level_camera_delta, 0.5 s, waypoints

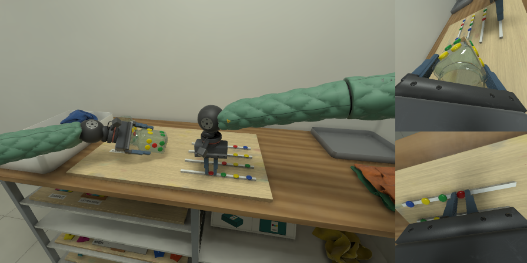R 51 426 525, 3 100 -1, -98 3 17, 19. L -201 364 645, 89 34 29, -1 66 -75, 100. Camera 1264, 0 45 89, 100 0 0

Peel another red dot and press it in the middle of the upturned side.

R492452505497514503481 L500499500500500500490
